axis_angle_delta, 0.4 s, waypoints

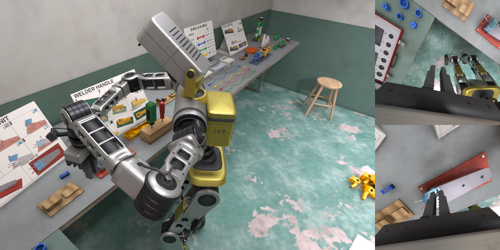R 455 1 79, 0 0 -100, -77 -64 0, 8. L 340 330 317, 0 0 -100, -28 -96 0, 13. Base. Camera 74 830 883, -2 -81 -59, -100 -2 6

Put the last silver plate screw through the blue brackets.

right position: 0.1 -0.1 -0.1; rotation: 0.54 -0.80 0.24 0.1; gripper: 0.5
left position: 0.0 0.0 0.0
base: 0.0 0.0 0.0
